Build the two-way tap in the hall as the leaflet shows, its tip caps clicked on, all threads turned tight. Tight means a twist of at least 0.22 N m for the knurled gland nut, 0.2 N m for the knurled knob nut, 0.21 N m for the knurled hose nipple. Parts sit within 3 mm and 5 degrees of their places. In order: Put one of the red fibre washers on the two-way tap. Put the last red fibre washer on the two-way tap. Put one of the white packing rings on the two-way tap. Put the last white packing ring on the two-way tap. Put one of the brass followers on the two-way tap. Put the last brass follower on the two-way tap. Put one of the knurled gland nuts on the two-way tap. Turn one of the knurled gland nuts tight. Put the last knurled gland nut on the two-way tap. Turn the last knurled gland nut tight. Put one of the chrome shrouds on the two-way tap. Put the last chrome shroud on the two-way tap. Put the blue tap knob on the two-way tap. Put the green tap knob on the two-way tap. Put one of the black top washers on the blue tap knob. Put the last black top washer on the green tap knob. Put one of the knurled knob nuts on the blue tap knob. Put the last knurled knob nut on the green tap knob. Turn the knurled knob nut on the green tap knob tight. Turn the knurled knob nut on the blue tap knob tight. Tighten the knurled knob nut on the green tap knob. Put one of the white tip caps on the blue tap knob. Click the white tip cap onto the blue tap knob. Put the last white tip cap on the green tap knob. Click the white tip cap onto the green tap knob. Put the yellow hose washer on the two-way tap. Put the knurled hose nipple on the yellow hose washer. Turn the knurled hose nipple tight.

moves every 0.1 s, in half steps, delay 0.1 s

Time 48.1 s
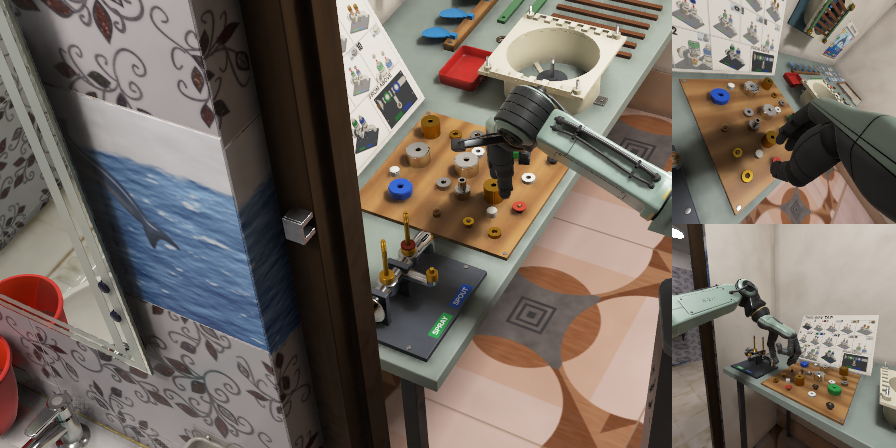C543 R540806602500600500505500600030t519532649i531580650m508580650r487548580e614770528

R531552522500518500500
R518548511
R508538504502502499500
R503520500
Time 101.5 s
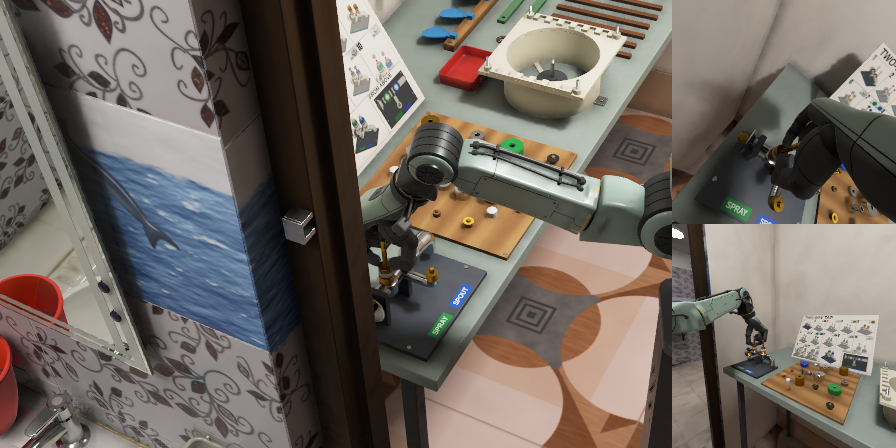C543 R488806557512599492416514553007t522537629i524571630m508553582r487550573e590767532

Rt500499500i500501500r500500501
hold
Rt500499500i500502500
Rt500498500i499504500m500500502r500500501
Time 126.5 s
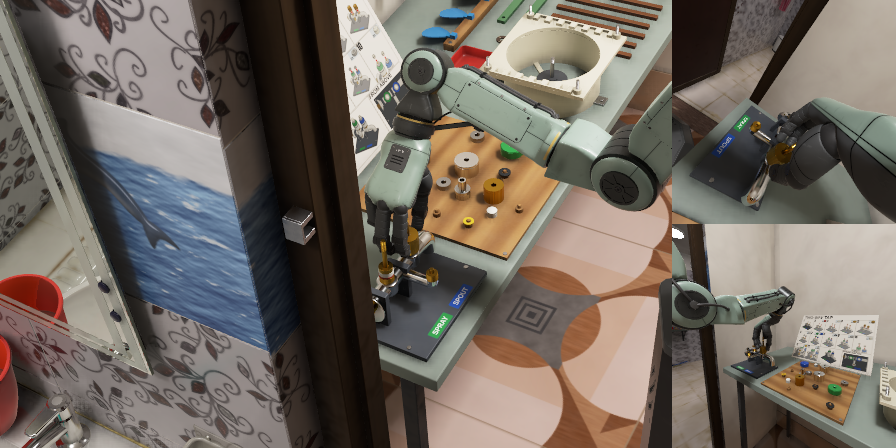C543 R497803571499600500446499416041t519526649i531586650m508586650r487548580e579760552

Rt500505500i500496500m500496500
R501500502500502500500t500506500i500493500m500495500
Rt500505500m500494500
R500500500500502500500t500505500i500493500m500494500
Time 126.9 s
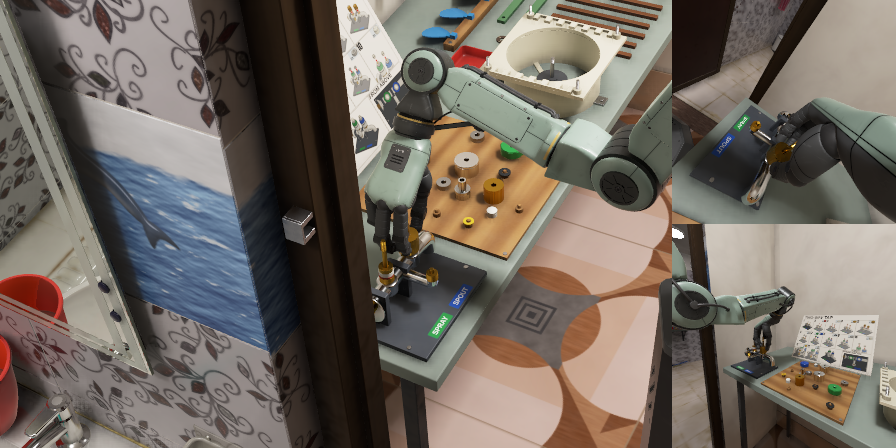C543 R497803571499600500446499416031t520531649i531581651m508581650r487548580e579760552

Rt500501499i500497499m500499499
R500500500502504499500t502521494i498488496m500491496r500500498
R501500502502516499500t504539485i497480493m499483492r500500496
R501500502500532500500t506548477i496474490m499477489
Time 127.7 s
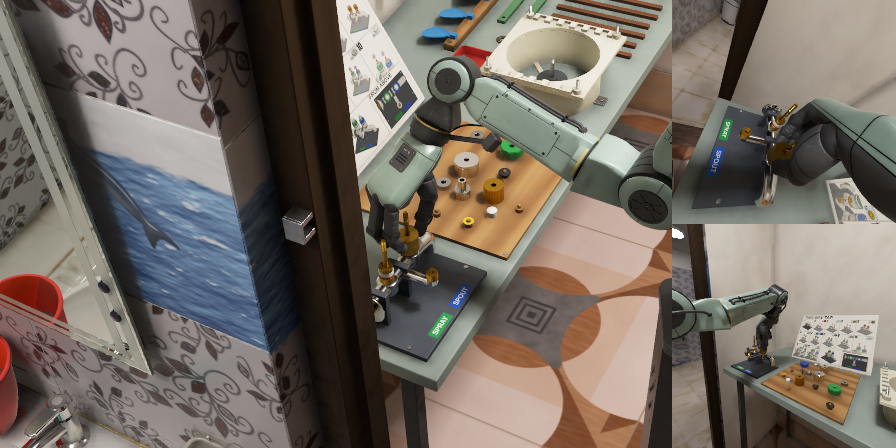C543 R497803571500600500410500455025t520535648i531579650m508579649r487548573e591766543

R500500500500574500500
R500500500500568500500r500501497
R500500500503564500500
R500500500503562500500r500501497
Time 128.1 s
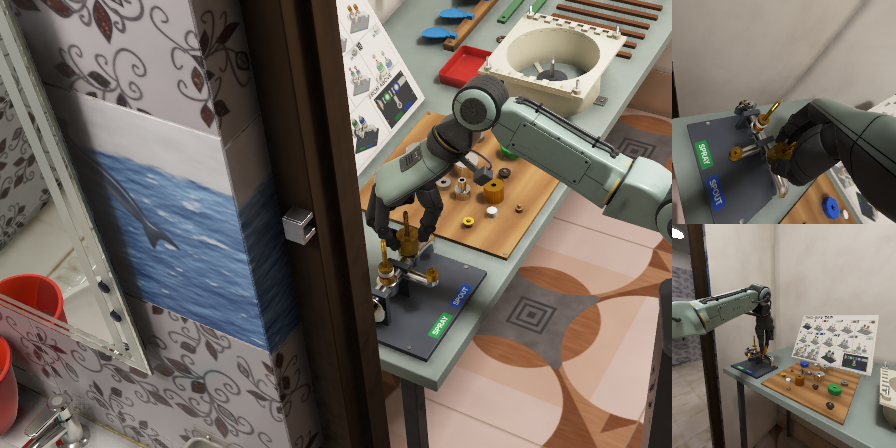C543 R497803571500600500400500508025t520535648i531579650m508579649r487550570e601768534

R500500500500562500500
R500498500500562500500
R500500500500560500500r500501499
R500500500500560500500
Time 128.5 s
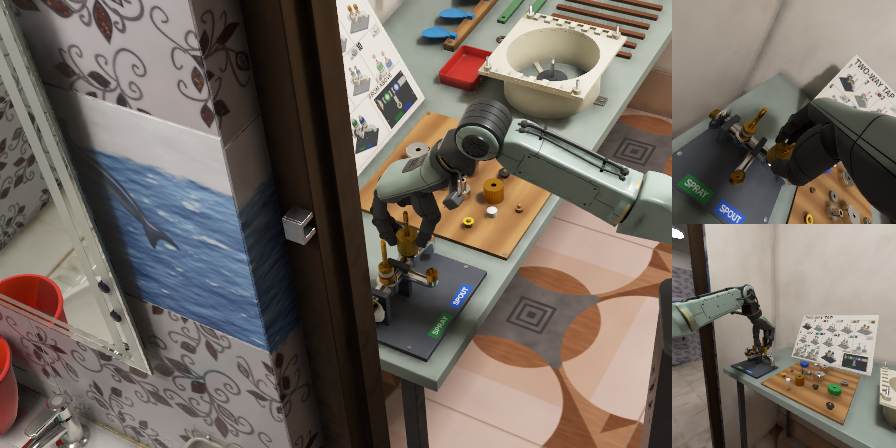C543 R497803571500600500415500553025t520535648i531579650m508579649r487551567e604769531

R500498500502562499500
R500498500502562499500
R501498502500560500500
R500498503500554500500
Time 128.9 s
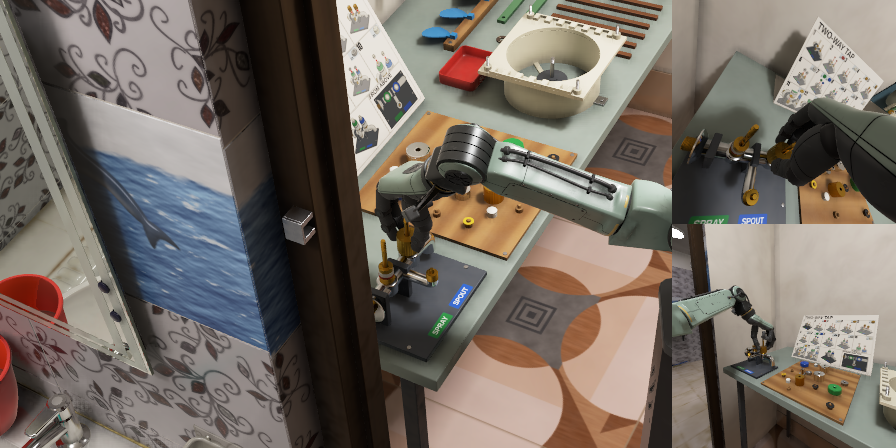C543 R497803571500600500444500583025t520535648i531579650m508579649r487551567e600769531

R501498502502534499500
R501498502
hold
hold
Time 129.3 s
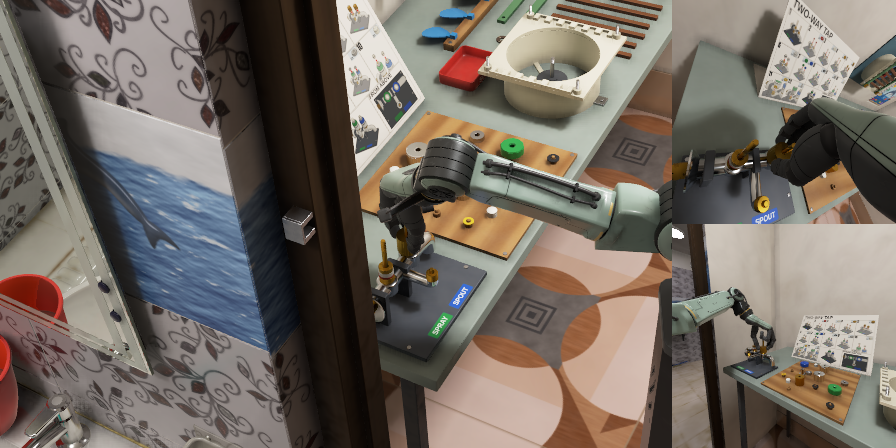C543 R497803571500600500462500592025t520534648i531579650m508578649r487551567e595768530

R501498502500522500500
R501498502500548500500
R501498502500556500500
R501498502500556500500
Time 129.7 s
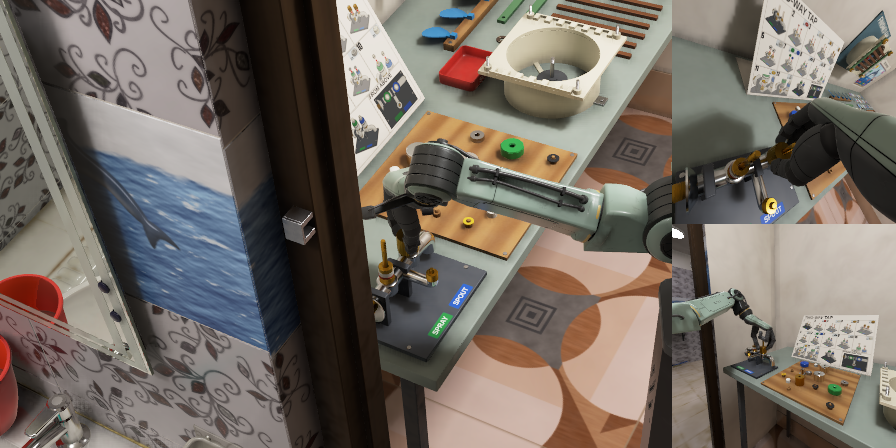C543 R497803571500600500484500599025t520534648i531579650m508578649r487551567e591767530

R501498502499556498500t505547478
R501498502499552498500
R501498502502530499500
R501498502502510499500
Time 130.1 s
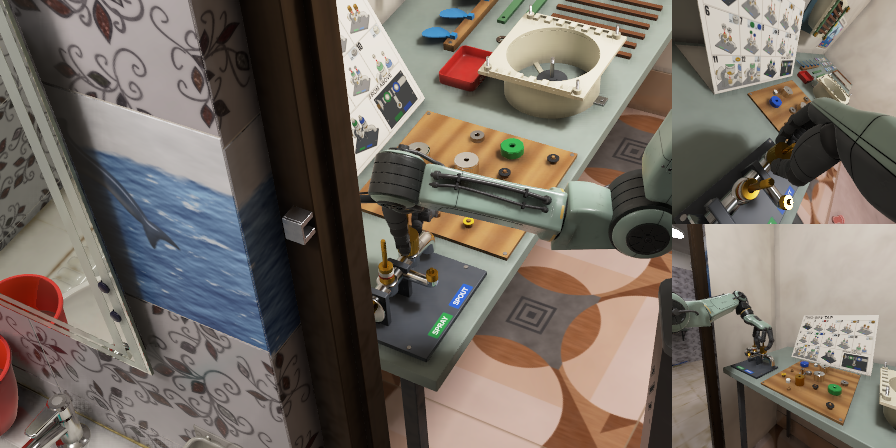C543 R497804571500600501525500597025t519534648i531578650m508578649r487551567e578763531

hold
hold
R501498502499498498500t504537485i498480493m499483493
R501498502499496498500t501513497i499493498m500494498
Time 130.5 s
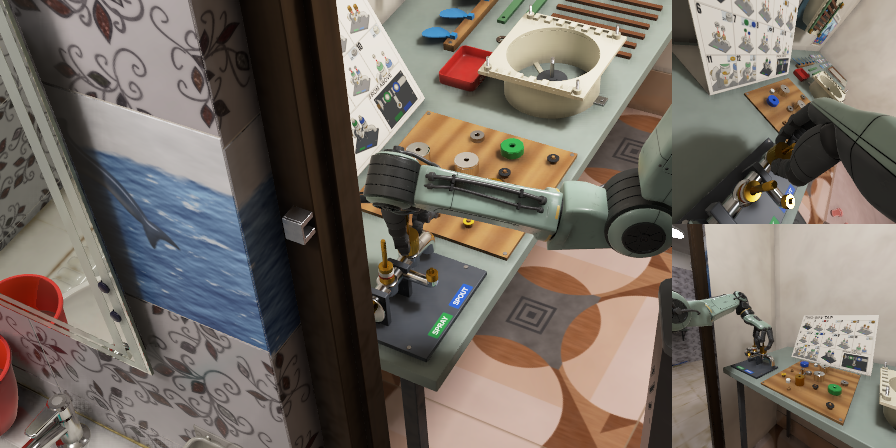C543 R497803571500600500526500597025t520534648i531578650m508578650r487551567e577763531

Rt500499500i499500500m501500500
R501498502500496500500i499501500m500501500
Ri500501500
R502500499500494500500t500501500i500501500m500501500
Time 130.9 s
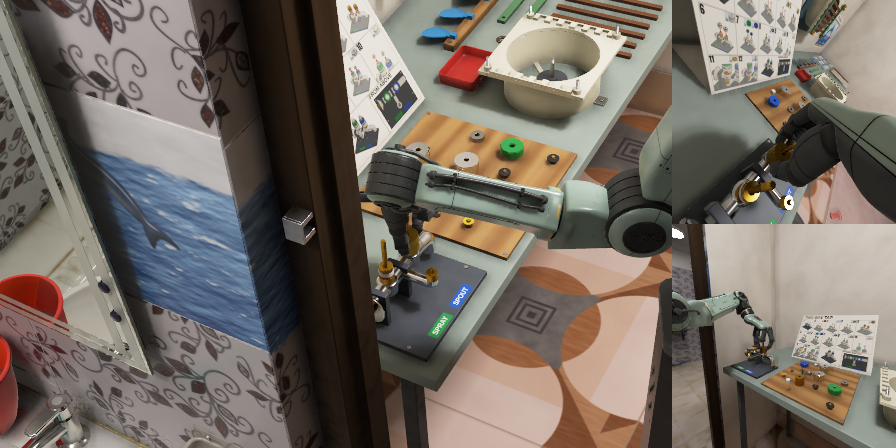C543 R497803571500600500524500597030t520531649i531580650m508580650r487551567e578763531

R502500499500478500500t500499500i500503500m500503500
R501500502500458500500t500494499i500507499m500507499r500499504
R503500500500440500500i500505499m500507499r500498506
R503500500498428501500t500497500i500502500m500503500r500499506
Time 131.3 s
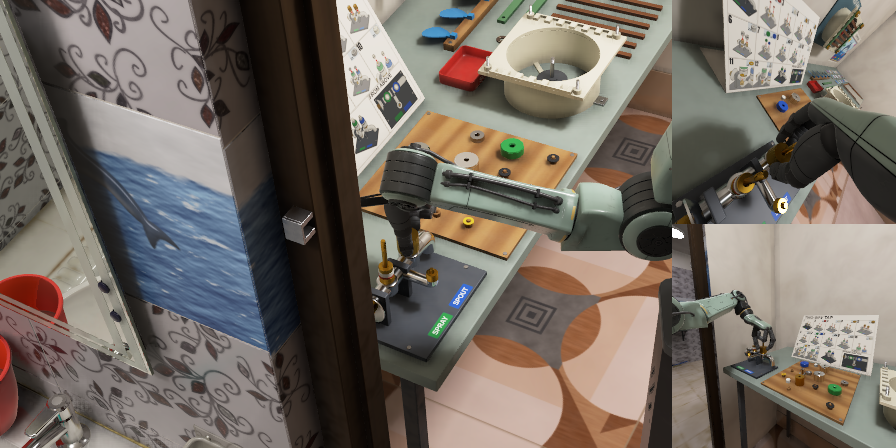C543 R497803571501600500500500600038t520528648i531585650m508585649r487550569e583765531

R502500499498426501500m500499500r500499507
R502500499501426502500r500499506
R500500500501428502500t500501500m500499500r500499505
R500500500498434501500
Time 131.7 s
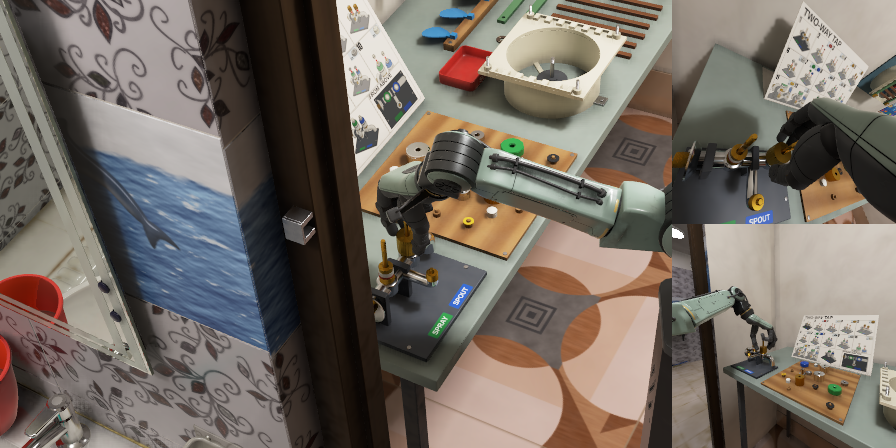C543 R497803571501600501441500581040t520526649i531586650m508586649r487548578e599768531

R501500502498436501500
R501500502500438503500
R502500499500440503500
R500500500498442501500
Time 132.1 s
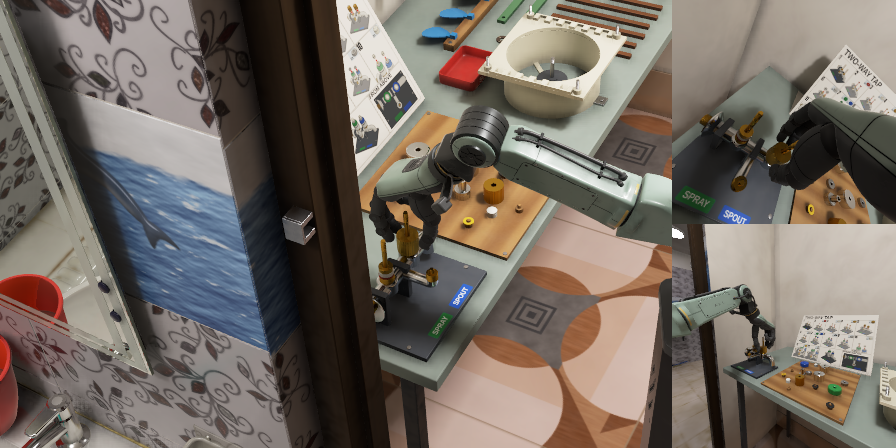C543 R497803571500600500410500544040t520526648i531585650m508586649r487548579e604769531

R501500502500442500500
R501500502500440500500
R500500500498438501500
R498500501497436500500
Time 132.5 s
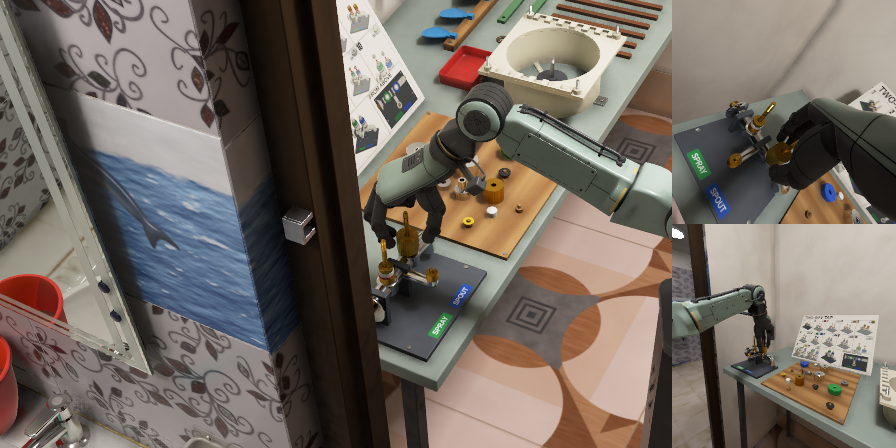C543 R498803571500600501400500505040t520526648i531585650m508586649r487548579e602769534

R500500503499432498500
R500500503500428500500
R500500500500424500500
R500500500499424498500
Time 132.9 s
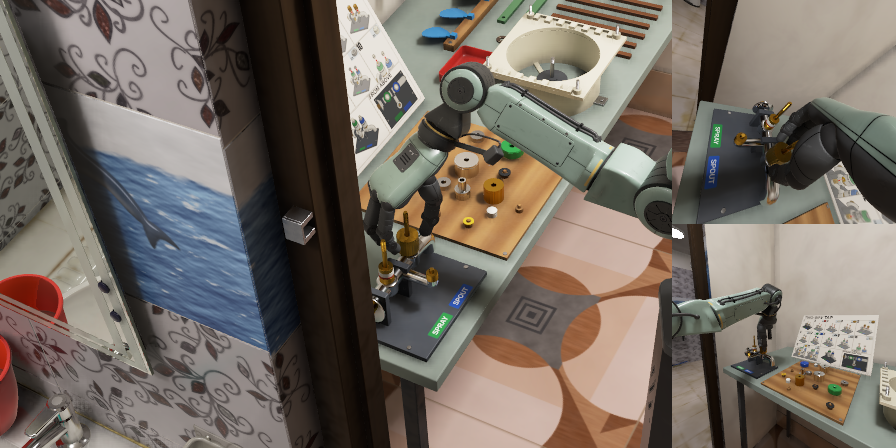C543 R497803571499600500412499453040t520526648i531585650m508586649r487548579e593766542

R500500500499430498500
R500500500499442498500
R500500500500464497500
hold
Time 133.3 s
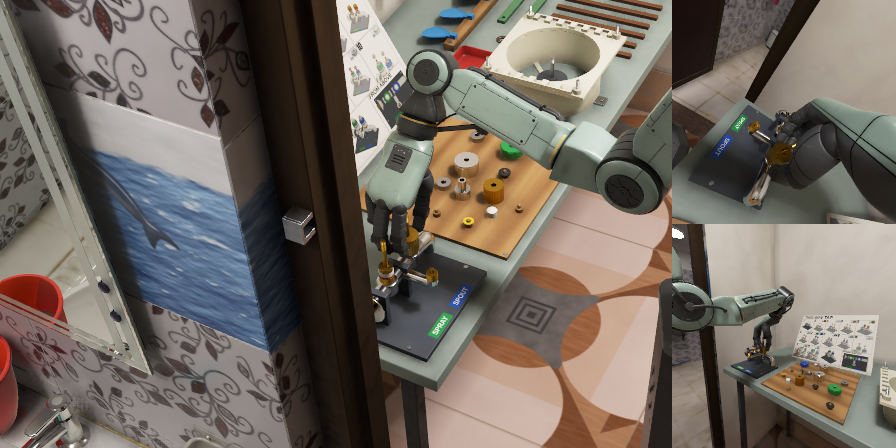C543 R497803571499600500446500416040t520526648i531585650m508586649r487548579e579760551

hold
hold
R500498500500500500500
Rt500502500i500497500m500498500
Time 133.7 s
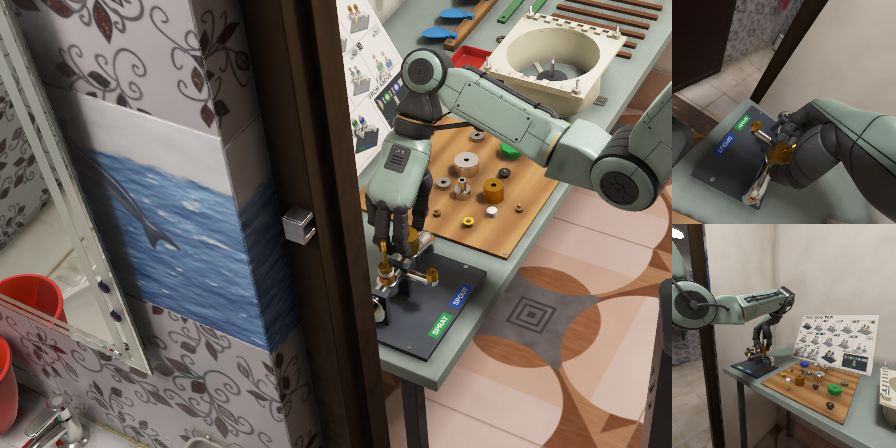C543 R497803571500600500446500416040t520526648i531585650m508586649r487548579e579760552

Rt500504500i500494500m500496500
R500500500500502500500t500504500i500494500m500496500
Rt500504500i500494500m500496500
R501500502500502500500t500504500i500499499m500496500
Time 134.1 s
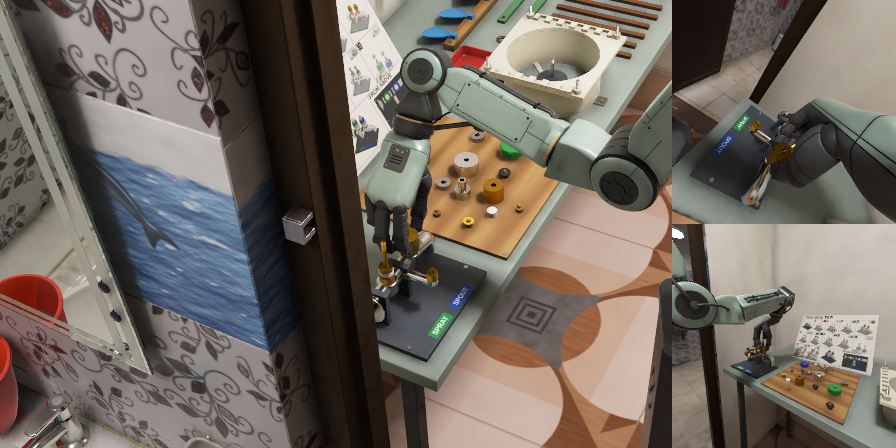C543 R497803571500600500446500416031t520530649i531580650m508581650r487548579e579760552

R501500502500504500500t500499500i500500499m500499500
R501500502500510500500t501513497i499491498m500494498r500500499
R500500500500522500500t503529490i498482495m500487494r500500496
R502500499500538500500t503534488i497480494m500484493
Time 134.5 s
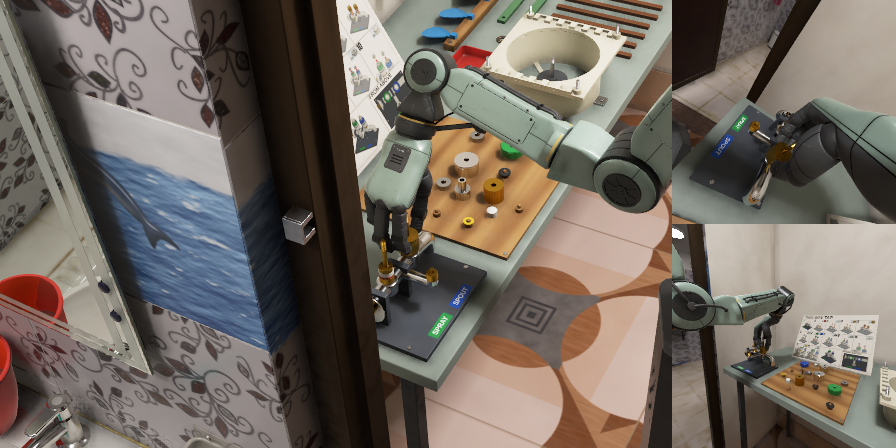C543 R497803571500600500438500421027t519533648i532579650m508579649r487548578e581761550

R502500499500554500500i497480494r500500496
R502498499500562500500t506538485i496478493m499483493r500500497
R502498499501564502500t507542482i496476492m499480492r500500497
R500500500501566502500t509546478i495474490m499478490r500501497
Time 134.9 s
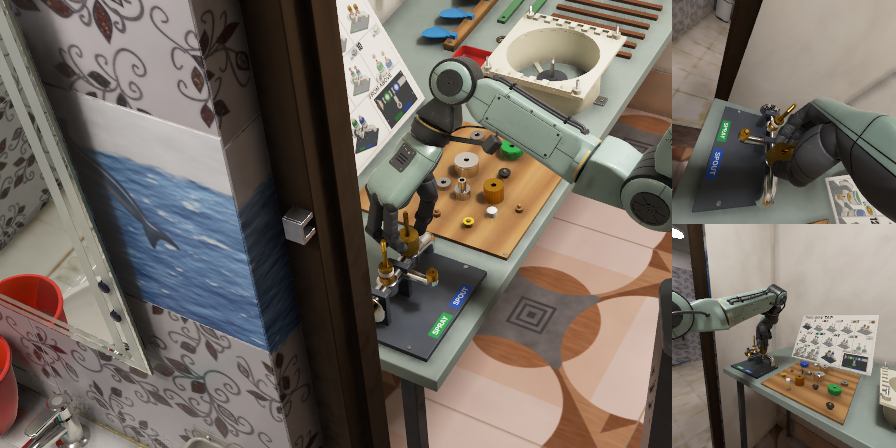C543 R497803571500600499413500451025t518534648i532578650m508579649r487548574e589765545

R500500500500566500500r500501497
R500498500502562499500r500501497
R500498500503554500500r500501497
R500498500501540502500
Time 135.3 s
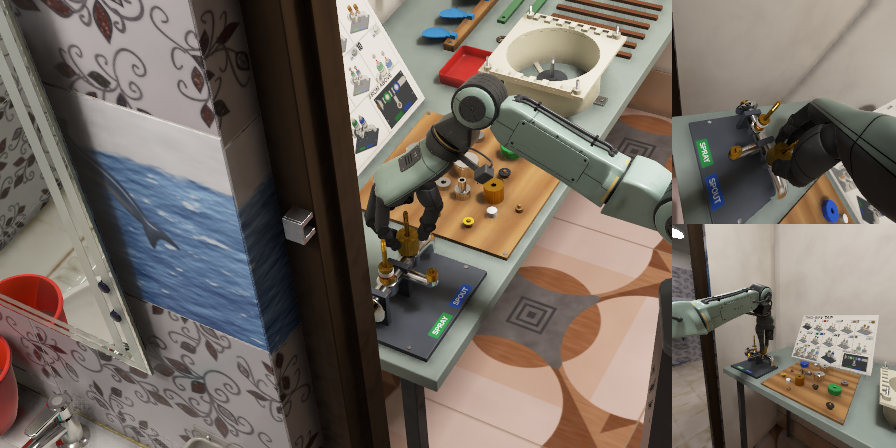C543 R497803571500600500400500498025t519534648i531578650m508579649r487550570e598768536

R500498500500520500500
Rt508544480m498479491r500502499
Rt507538484i497477492m499482493r500502498
Rt507535487i497479493m500484494
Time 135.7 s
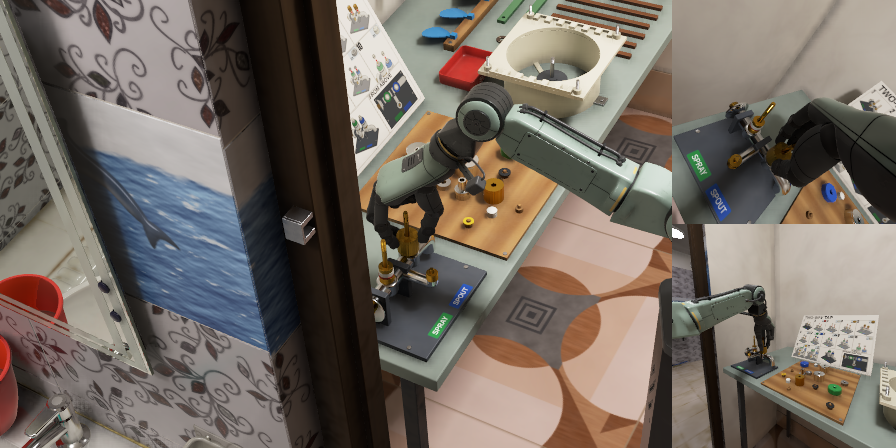C543 R497803571500600500401500511025t519534648i531578650m507578649r487552568e602769534

R500498500500508500500t507539484i497477492m500484493
R500500500500528500500t505533487i497480493m499486494
R500500500500544500500
R499500498502550499500r500500501
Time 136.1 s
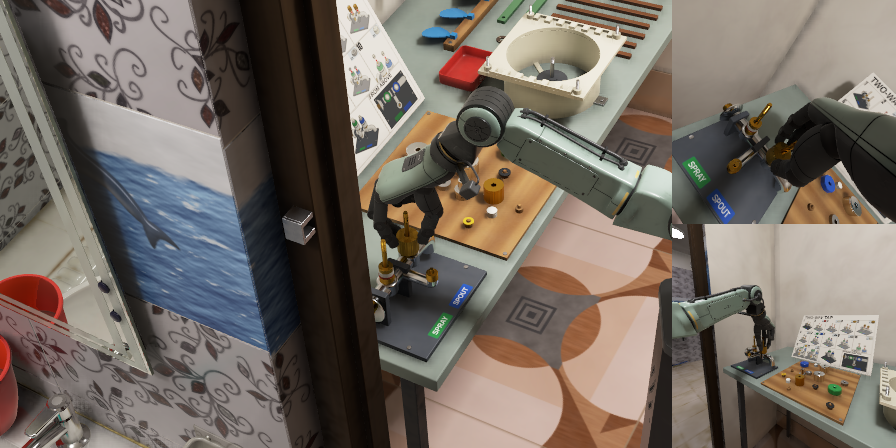C543 R497803571499600500405500530025t520534648i532578650m507577649r487552566e603769532

R499500498502552499500t506538485i496478492m500485493
R500498500500552500500t507542482i495475491m500482492
R500498500500542500500t508546478i495473489m500480491
R500498500500522500500
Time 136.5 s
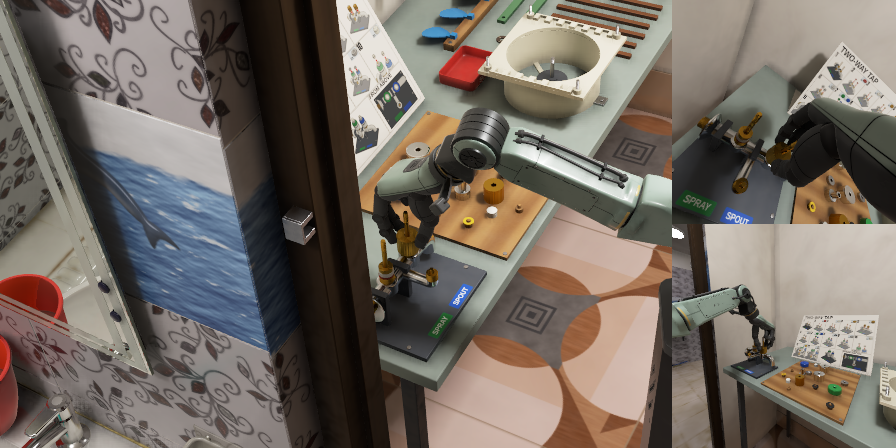C543 R497803571499600500422499563025t520534648i531578650m507577649r487552567e603769531

hold
Rt507545479m500481491
Rt506539484i496477491m500484493r500500499
Rt505533488i496480493m500487495
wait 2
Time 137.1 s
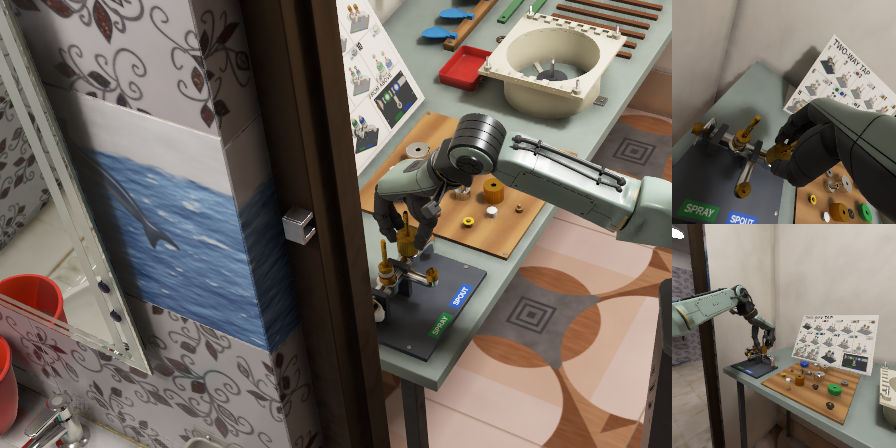C543 R497803571499600500424499565025t520533648i531578650m507577649r487552566e603769531

hold
R500498500500522500500
R500498500500544500500
R500498500500550497500t505538484i497477492m500485493r500500501
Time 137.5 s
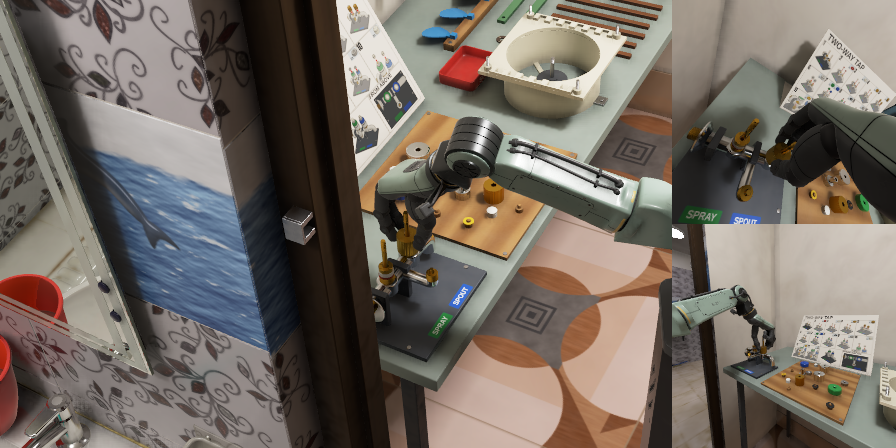C543 R497803571499600500432500573025t520533648i531578650m507577649r487552566e602769531

R500498500500552497500t506543481i497475490m500483492
R500498500500552500500t507547478i496473489m500481491
R500496500500548500500
R500496500500528500500t508542481i495476491m500483492
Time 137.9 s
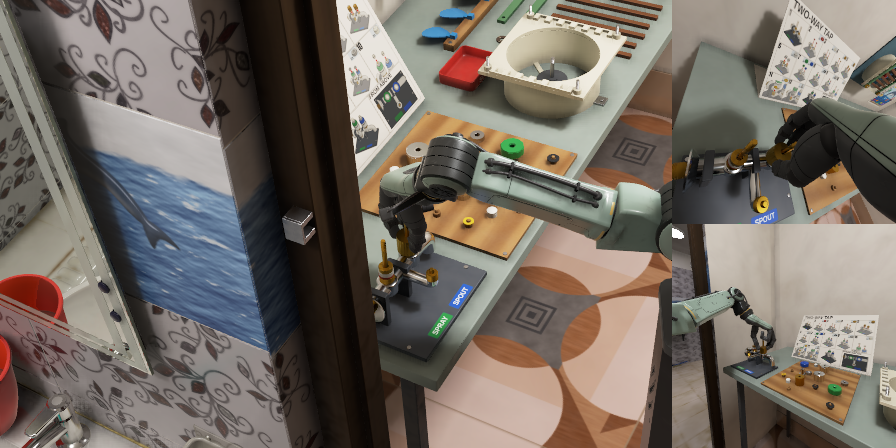C543 R497803571500600500469500595025t518534648i532577650m507577649r487552567e593767530

R500496500500510500500t509547478i495474490m499480491
hold
Rt511546478
R501496502499502498500
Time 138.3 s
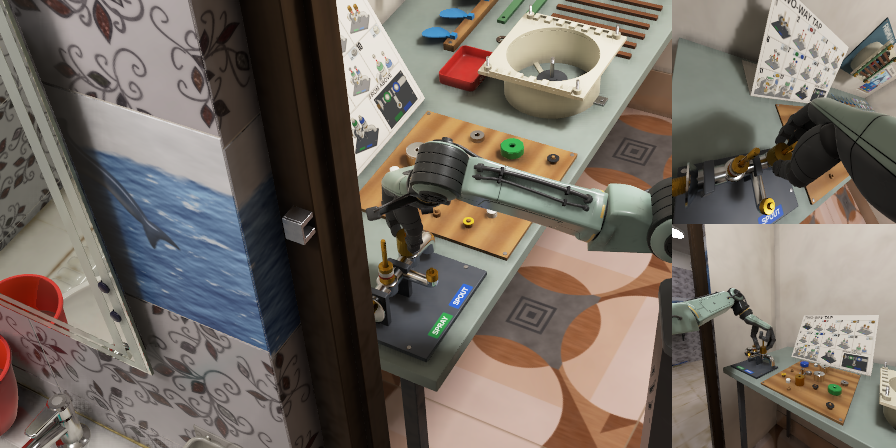C543 R497803571499600500473499596025t517534648i531578650m506578649r487552567e592767530

R501496502499520498500
R501498502500538500500
R501498502500544500500
R501496502499546498500
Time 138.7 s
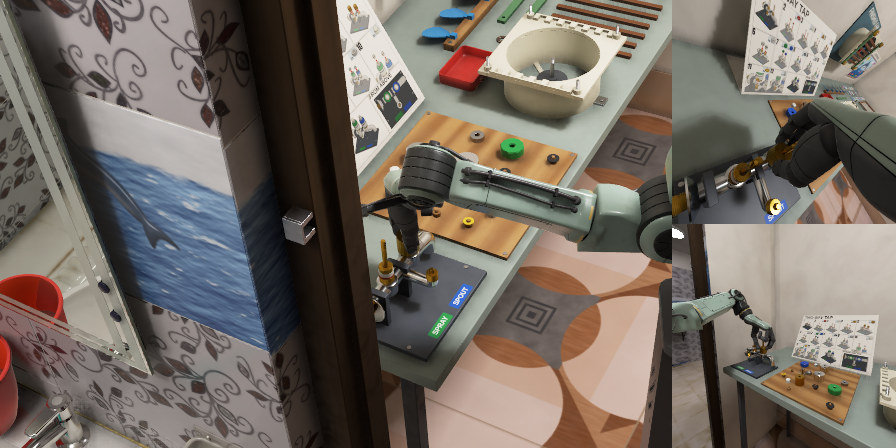C543 R497803571499600500496500600025t517534648i530578650m506577649r487552567e586766531

R501496502499548498500
R503496500499544498500
R503496500500526500500t514546478
R506496501500510500500
